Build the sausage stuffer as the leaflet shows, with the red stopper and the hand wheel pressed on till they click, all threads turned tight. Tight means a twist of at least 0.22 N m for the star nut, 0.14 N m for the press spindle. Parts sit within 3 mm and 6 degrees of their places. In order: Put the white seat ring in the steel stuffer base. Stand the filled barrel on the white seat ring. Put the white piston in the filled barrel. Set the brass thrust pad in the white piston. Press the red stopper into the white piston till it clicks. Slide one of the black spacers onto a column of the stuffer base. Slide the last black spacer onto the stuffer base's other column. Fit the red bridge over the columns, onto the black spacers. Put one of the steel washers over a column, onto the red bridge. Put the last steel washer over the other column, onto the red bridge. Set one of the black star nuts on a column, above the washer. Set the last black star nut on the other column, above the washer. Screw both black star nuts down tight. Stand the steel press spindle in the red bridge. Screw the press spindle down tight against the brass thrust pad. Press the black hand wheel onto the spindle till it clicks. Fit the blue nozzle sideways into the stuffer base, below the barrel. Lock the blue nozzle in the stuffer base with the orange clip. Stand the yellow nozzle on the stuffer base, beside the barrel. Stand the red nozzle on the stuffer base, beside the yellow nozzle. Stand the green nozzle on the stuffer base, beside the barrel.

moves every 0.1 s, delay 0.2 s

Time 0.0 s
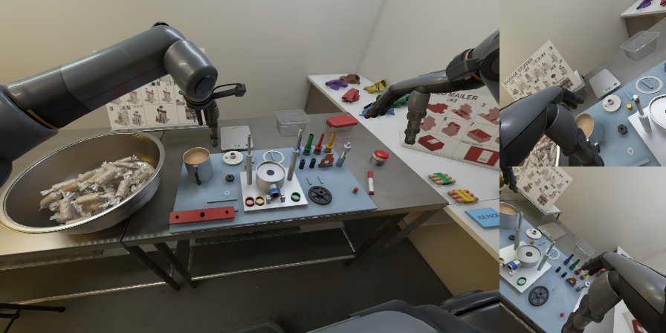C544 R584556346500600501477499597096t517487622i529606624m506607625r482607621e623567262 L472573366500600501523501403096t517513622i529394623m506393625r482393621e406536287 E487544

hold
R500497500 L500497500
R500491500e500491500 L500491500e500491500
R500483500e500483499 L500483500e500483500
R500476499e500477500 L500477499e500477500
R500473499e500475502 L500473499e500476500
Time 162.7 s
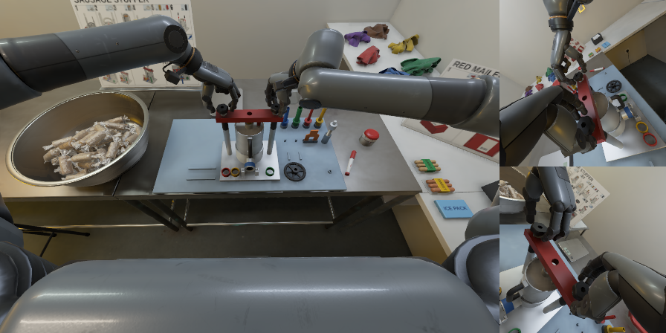C558 R520595363500600499445501583042t517518624i526576625m506576625r487540562e609541291 L478593363499600500408499461044t518485624i526424624m506425624r487459561e394532292 E500558

R500498501500457501500r500500502 L501500499501458500500e497511499
R499498500500455501500r500500501 L501500500501455500500
R499499500500453500500t500504500i500496500m500496500r500500501 L500501501500453499500t500496500i500505500m500503500
R499500501500449500500t500506500i499495500m500495500 L500500501500449500500t500495500i499506500m500505500
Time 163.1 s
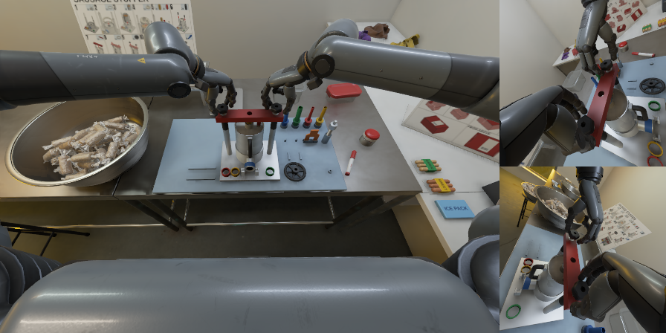C558 R521595363501600500410500543042t517517624i526576625m506576625r487540566e607540293 L478593363499600500441499419042t517483624i526424625m506424624r487460566e392532290 E500558

R500500500500445500500i499495500m500495500 L500500501500445501500t500495500i499506500
R500500500499444500500t500505500i499494500m500495500 L501500501501444501500t500495500i499507500m500505500
R500500500499454500500t500499500i499494500m500495500 L500500501501454501500t500499500i499507500m500505500
R499501500500494499500i500499500m500495500 L499500500500494501500t500500499i500502499m500505500
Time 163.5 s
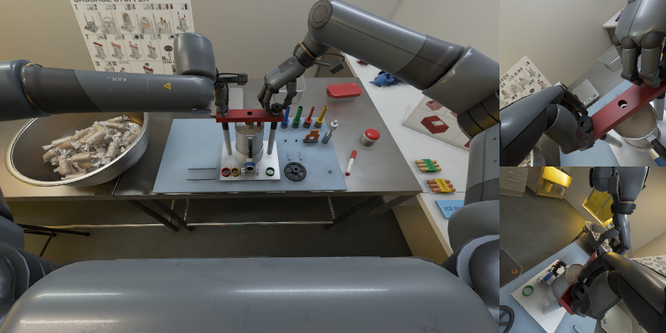C558 R521594363500600501408500461032t517522624i526571625m506571625r487540567e591547306 L479593363501600500521500402033t517479624i526430625m506429624r487460566e402537300 E500558

R500500500500534498500t500502499i500498499m500499499e530495483 L499500499499534501500t500494499i500503499m500501499e477495483
R501499498500553499500t501510499i500494499m500498499r500500499 L500500497500553500500t501486497i500504498m500502498r500500498
R501499498500556500500t501516497i499491498m500494498r500500497 L500500497500556500500t500479495i499507498m500504498r500500497
R501501499500554500500t502519496i499490498m500492497e534484471 L499500499500553500500i499509498m500506498e476492476
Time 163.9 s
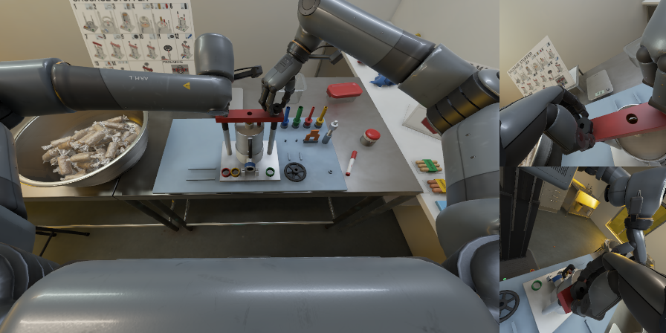C558 R520595363501600500406501467030t517522624i526570625m506568625r487540567e597547302 L479594363501600500515500401030t518479624i525434625m506432624r487460566e398537296 E500558

R500502500500550500500t503517496m500491497r500500497 L498500501500550499500t500484496i499511497m500507498r500500497e486487483
R500501500500547500500t503518496i499489498m500490497r500500497 L498499501500546499500r500500497
R500501500500544500500i499489497r500500497 L498500502500543499500
R500501500501543500500r500500497e507510493 L498500502500543500500r500500497
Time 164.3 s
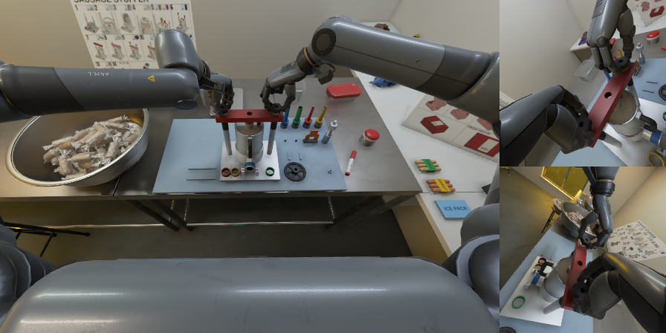C558 R520595363501600500408501540027t516524624i525569625m506568624r487540563e608540293 L479594363500600500443500418028t517476623i525433625m506431624r487460563e392534290 E500558

R499502500501543500500e502525499 L499499502501543500500e504503505
R500501500501544501500r500501497 L500499502500543499500e511524515
R500501500501547500500 L500499503500546499500i499510498r500499498
R499501500500552500500 L499499502500552499500
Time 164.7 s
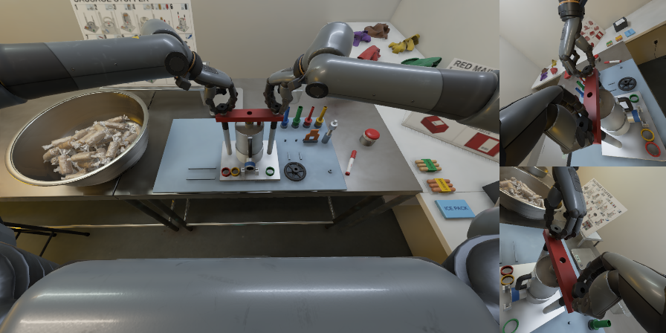C558 R520595363500600499449501586027t516524624i525568625m506568625r487541560e608546292 L478594362499600501406499466028t517476623i525433625m506431624r487460559e394538294 E500558

R499501500500545500500r500501498 L500499502500546500500
R500501500501524500500 L501499502500525499500m500507498r500499499
L501499502500508499500
hold
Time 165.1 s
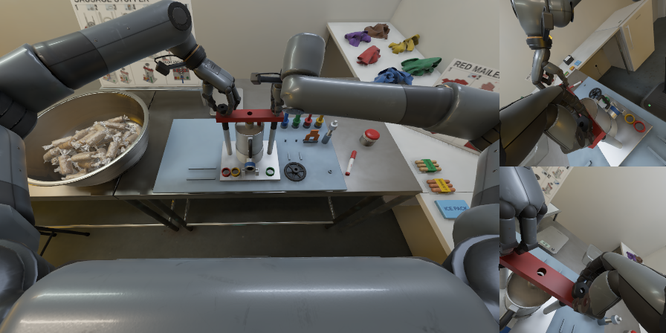C558 R520594363499600499511501599027t516524624i525568625m506567625r487542557e601549299 L478594362499600500405499530028t518476623i525433625m506431624r487459558e404545302 E500558

Rt503516496i499491498m500492497r500501500
Rt504517496i499490498m500491497 L501500501500500500500
hold
R499501500500501500500
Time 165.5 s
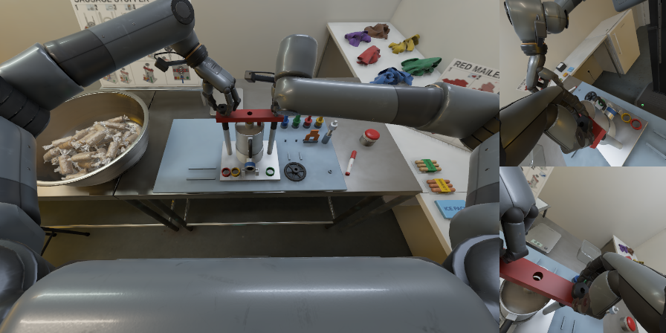C558 R520594363499600500513500599027t516524624i525568625m506567625r486543556e601549299 L478594362500600500405500532028t518476623i525433625m506431624r487458557e405545303 E500558

Rt502517496
R499501500500507500500t501511497i499493498m500494498 L501500501500507500500t499489498i500507499m500504499
R499501500500527500500t500503500i500498500m500499500 L501500502501528500500t500497500i500502500m500501500
R500501500500532500500t500499500i500501500m500501500 L502499502501534500500t500501500i500499500m500499500
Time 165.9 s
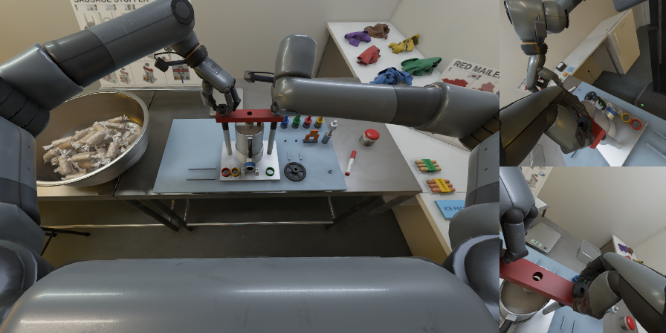C558 R520594363499600500515500599027t517524624i525568625m506567625r486543556e600550300 L478594362500600500405500533028t518476623i525433625m506431624r487458557e405545303 E500558

R500501501500499500500t501498500i500501500m500501500 L502500503500501500500t500501500i500499500m500499500
R500501500499463500500t501498500i500502500m500501500e526493481 L502500502500464500500t499501500i500498500m500498500e471493483
R501500498500448500500t501498500i500503500m500502500 L500499499500447500500t500502500i500499500m500497500
R501499498501446500500t500495500i501507500m500507500r500499502 L500498498501445499500t500505500i501493499m500494500r500501502
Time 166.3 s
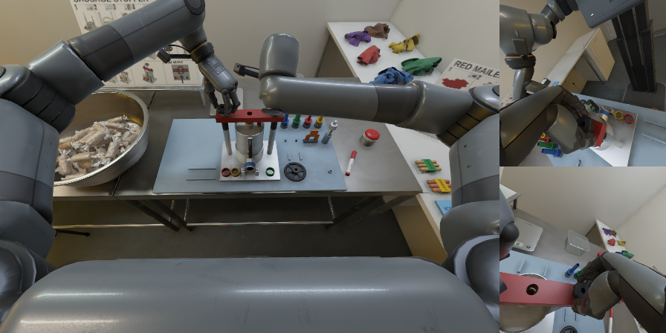C558 R520595363499600499527501596032t517521624i526570625m506569625r486543556e600550299 L479594362499600500411499545032t518478624i526430626m506430624r487458557e407545303 E500558

R500499499501448501500r500499505e522489478 L500499499501448499500r500501505e469481472
R500499502500451501500t500497499i500503499m500505499r500499505e514483485 L500500501500452499500t499502500i500495499r500501505
R501500502500454501500t500500499m500501499r500499505 L500500502500454499500i500499500r500501506
R501499502500455501500r500499505 L501500500501456499500i500501500r500501505e491494489
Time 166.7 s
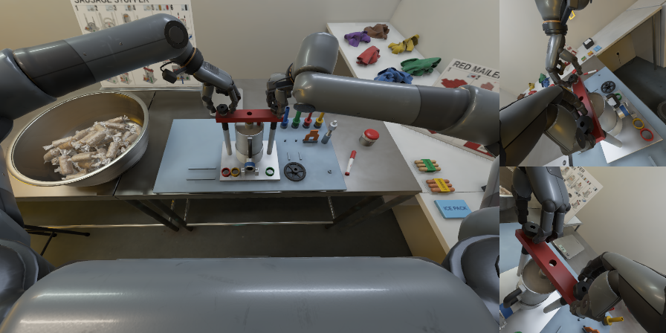C558 R520595363500600500452501588043t517517624i526577625m506576625r487542560e609545292 L478594363498600500405499470042t518483624i526423625m506425624r487459560e393538293 E500558

R501498501500456501500r500499504 L502499499501457499500e495514496
R500498500500454501500r500499503 L502500499500455499500r500500502e500527503
R499499500500451501500t499502500i500499500m500498500 L500500501500451500500t500497500i500502500m500502500
R499500501500448500500t499504500i500496500m500496500 L500500502501448500500t500495500i500505500m500505500
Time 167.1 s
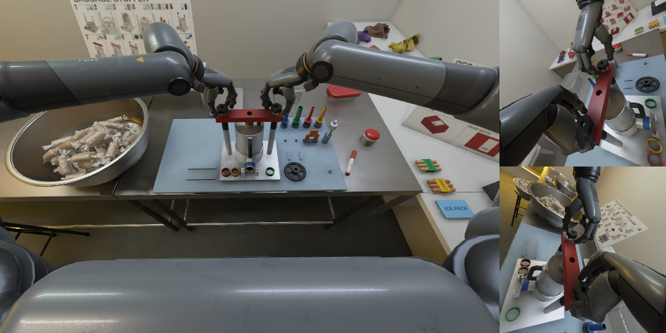C558 R521595363500600500409500541042t517517623i526576624m506576624r487541565e607544294 L478594363500600500443499418042t517483624i526424625m506424624r487460566e391542291 E500558

R500500501500445500500m500496500 L501500502501446500500t500495500
R501500500500444500500t500504500i500496500m500496500 L501500501500444501500t500495500i500505500m500505500
R501499500500449500500i500496500m500496500e455501527 L500500500500449501500t500501500i500505500m500505500e537503528
R500499500499485499500t500498500i500496500m500496500 L500500499500485501500i500505500m500505500
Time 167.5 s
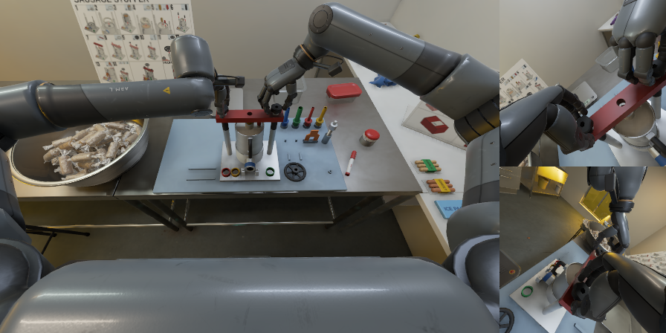C558 R520595363500600501406500465035t517520623i526573624m506572624r487540566e592550305 L478594363502600500516500401034t517479624i526428625m506429624r487460567e401548299 E500558

R499500500499528499500i500496500m500496500 L500500500500528501500i499505500m500500499
R500500498500551499500i500501500m500496500e544495473 L499500497500551501500i499505500m500499500
R501499497500556499500i500501500m500496500 L500499496500555500500i499505500e467490472
R501500498500554499500t500504500i500499500m500499500 L500499498500553500500t500495499i500503499m500502500
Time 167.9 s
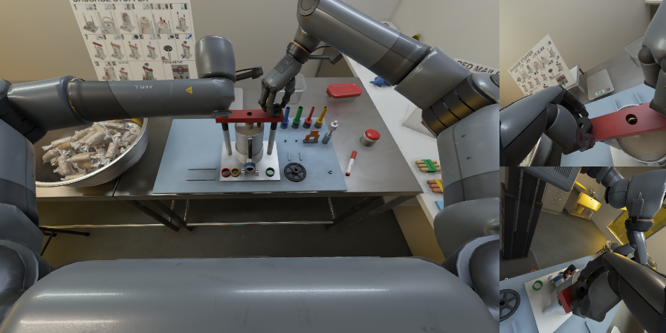C558 R520595363500600500411500455032t517520623i526570625m506568624r487540566e591549305 L479594363501600500527500404032t517481624i525434625m506432624r487460567e401547299 E500558

R501501501500550500500t501510499i500495499m500496498r500500498 L500500499500550500500t501489498i499507498m500506499r500500498
R502502501501548500500t501516497i499492498m500493497r500500497 L500500499500548499500t501483496i499510496m500508497r500500497e492487490
R501500499501546500500t502515497i499492499m500491497e514494485 L500500499499547499500t501483496i499511496m500508497
R500500498501545500500t502515497i499491498m500491497r500500497e508513493 L499499500500546500500t501483496i499512497m500508497r500500497
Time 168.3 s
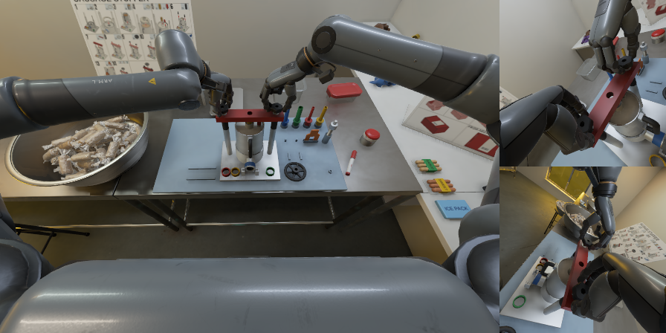C558 R520595363501600499407501538029t516522623i525568624m506567624r487540565e608542293 L479594363499600500445500416029t517478623i525433625m506432625r487460565e391541290 E500558

R499501499501546500500r500500497e499526501 L500499500500546500500r500500497e510508511
R499500500501547500500 L500499500500547499500r500500497
R499500500500550500500r500500497 L500499500499550499500r500500497
R499500499500554499500t502513497 L500499500499554499500t501484497i499511497m500507498
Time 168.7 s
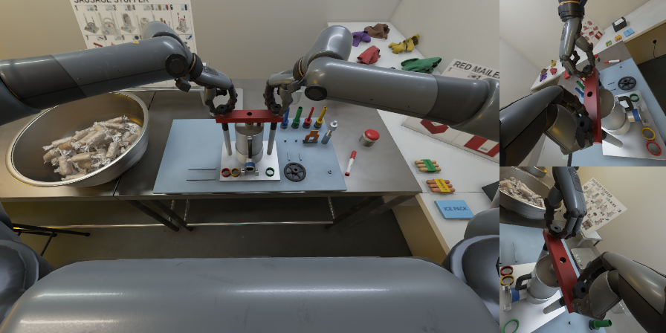C558 R520595363500600499451500587027t516524623i525568624m506567625r487540561e608549292 L478594363499600501405499469028t517477623i525433625m506433624r487460562e394543294 E500558

R499500499501556499500t501506499i500496499m500496499r500500499 L500499500500556499500t500492499i500505499m500504499r500500499
R499500499501556499500t500499500i500501500m500501500r500500502 L500499500500557500500t500501500i500499500m500499500r500500502
R499499499500527499500r500500502 L501498500500529500500r500500502
R499500499500483499500t500499500i500502500m500501500e511495492 L501499501499484500500t500502500i500499500m500499500e487496494
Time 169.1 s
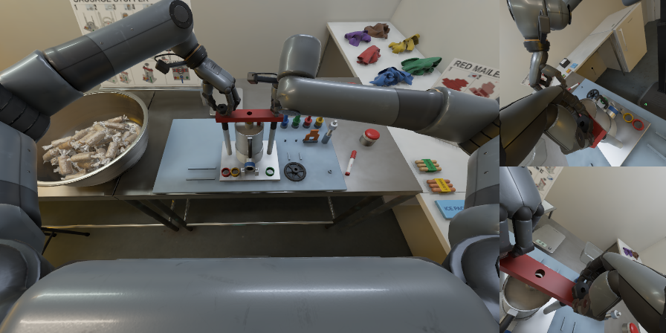C558 R520595363498600500528501596028t516523623i525569624m506568625r487540559e596554303 L478594362500600501411499545029t517478623i525432625m506432624r487460559e410549306 E500558

R500500498500454499500t500498500i500502500m500502500 L500499500500454500500t499502500i500499500m500498500
R501499497500445500500t500497500i500504500m500503500 L500498498500445500500t500503500i500498500m500496500
R501499499500445500500t500495500i500505500m500507499r500500502 L501499498500446499500t500504500i501493499m500494500r500500502e464485471
R500500501500449501500t501497500m500507499r500500504 L501500501500450499500t500502500m500495500r500500504
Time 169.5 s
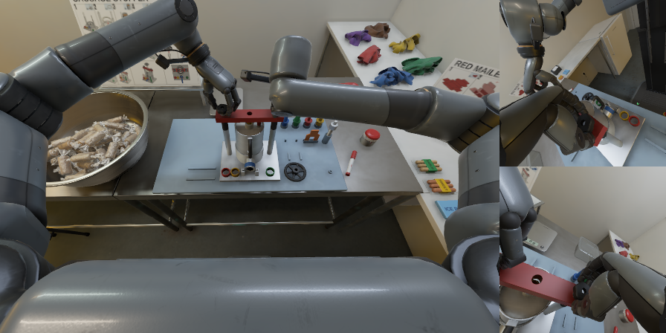C558 R520595363500600499501501600033t516521623i526571625m506571625r487540561e604551296 L478594363498600501402498519034t517480623i526429626m506430624r487460561e400547299 E500558

R500501502500452501500r500500504e511482490 L500500502500452499500i500496499r500500504
R500500501500454501500i500501500m500501500r500500503 L500500500500454499500r500500503
R501498501500454500500m500499500r500500502 L501499499501455499500i500501500e490503490
R501498500500453500500 L502500499501454499500r500500501e498523499
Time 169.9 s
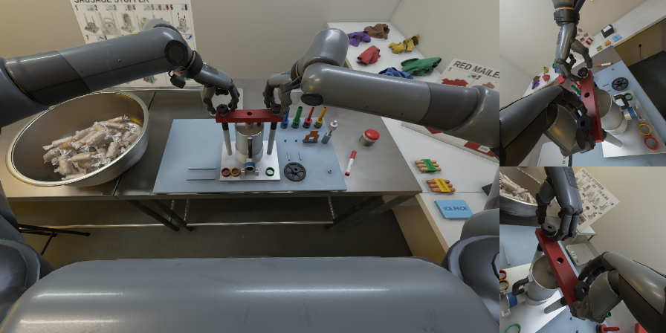C558 R520595363500600499433501575043t517517623i526575625m506578624r487540565e609545291 L478594363499600499414499449043t517483623i526423625m506424624r487460565e391540290 E500558

R500499500500452501500 L502500500501452499500
R499500501500450501500t500505500i500495500m500496500 L500501501500450500500t500495500i500504500m500505500
R500499501500446501500 L500499502500447500500i500505500
R500500500500444500500i500495500m500496500 L501500502500445501500i500505500m500505500
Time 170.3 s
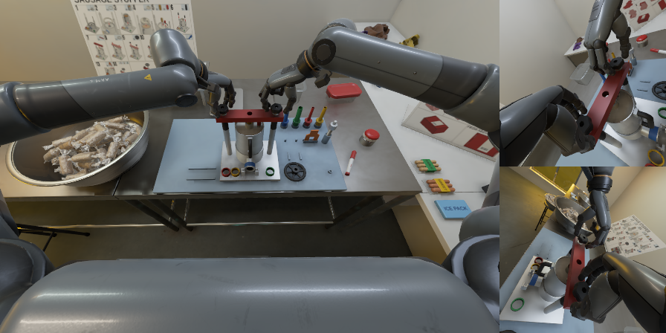C558 R521595363501600500401501515042t517517623i526576625m506577624r487540566e603548298 L479594363501600500467500406042t517483623i526424625m506424624r487460566e393548293 E500558

R500500500500443500500t500503500i500495500m500496500 L500500501500443501500t500496500i500505500m500505500
R500500500499464500500t500498500i500495500m500496500 L500500500500464501500t500501500i500505500m500505500
R500500500499508499500i500495500m500496500e505497497 L500500500500508501500i500505500m500505500e496497498
R500500499500542498500i500501500m500496501 L500500498500542501500i500505500m500499500
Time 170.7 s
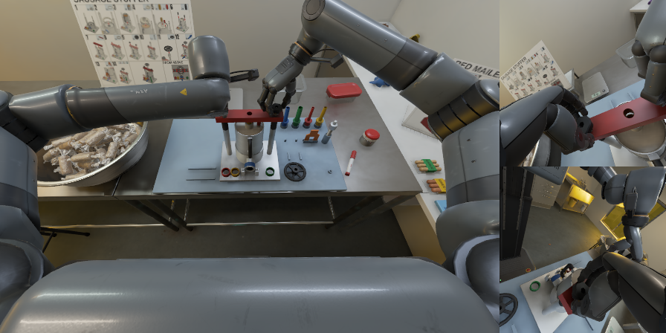C558 R520595363499600501420499441032t517521623i526569625m506571624r487540566e587551308 L479594363502600501542500409032t517478624i526430625m506431625r487460566e405552302 E500558

R501499498500555498500m500496500 L500499496500554501500i500505500m500498500
R501500499500547500500m500495500e535493474 L500499498500546500500t500498500i500501500m500501500e474492477
R501501500500525501500t500504500i500496499m500498499 L500500500500525499500t500493499i500505498m500506498r500500499
Rt501510499i499493499m500495498r500500498 Lt501486497i499508497m500509497r500500497
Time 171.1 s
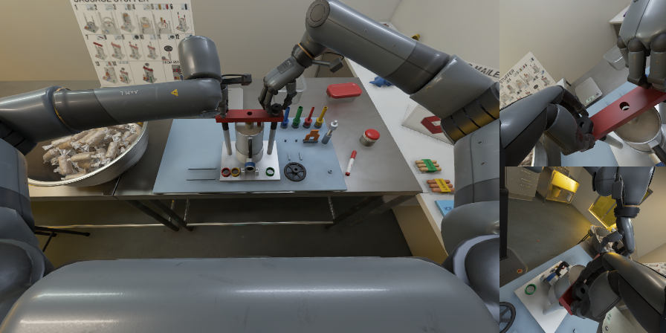C558 R520595363501600500400501492033t517519623i526570625m506568625r487540566e601549299 L478594363500600500489500401033t517480624i525432626m506431625r487460566e394549294 E500558

Rt501516497i499491498m500492497r500500497 Lt501483496i499511497m500510497
Rt501516497i499492498m500492497 Lt501488498i499507499m500506499r500500497
Rt501516497i499490498m500491497r500500497 Lr500500497
R501500500500502500500t501510498i499493499m500493498r500500497 L501500499500503500500t501487498i499508498m500506498r500500497
